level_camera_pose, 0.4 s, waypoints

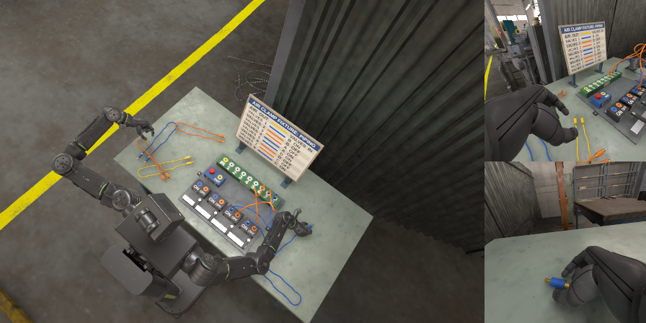R 529 1649 381, 63 69 36, 49 1 -87, 14, tips 12 20 104, 13 58 105, 5 37 62, -8 34 55, -18 32 50. L -326 1370 748, 34 82 -46, -80 0 -60, 14, tips 12 -21 104, 13 -58 105, 5 -36 62, -9 -34 55, -18 -33 50. Base. Camera 1652, 9 90 42, 100 -10 0
R632912345563569536549501413014t500500500i500500500m500500500r500500500l500500500 L419842437534582454420500440014t500500500i500500500m500500500r500500500l500500500 B500500500

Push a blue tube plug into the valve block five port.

R632913345563569535549500413010t501504500i500497500 L419843437m500501499r500500499
